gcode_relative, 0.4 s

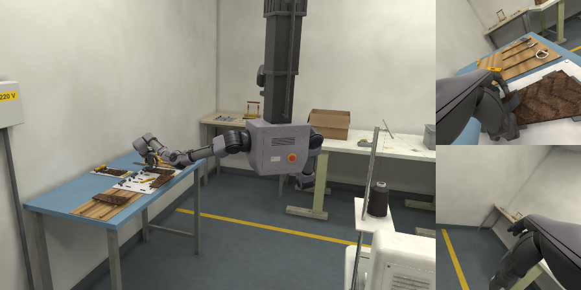R 548 -300 132, 47 0 -88, 88 0 47, 96, tips 15 -12 123, 26 105 124, 5 106 125, -16 106 122, -40 102 103. L 550 604 14, -5 -14 -99, -92 40 -1, 24, tips 15 -19 109, 23 -72 109, 5 -43 72, -12 -42 63, -27 -38 57. Base. Camera -1535 683 773, 93 -23 -28, -23 -97 1

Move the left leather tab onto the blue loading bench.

T2 G91 G1 X0.0 Y-0.3 Z17.2 A0.0 B0.0 C0.0 S23.2
T2 M100 (ring) 0.1 1.5 2.1
T2 M100 (little) 0.2 0.5 1.8
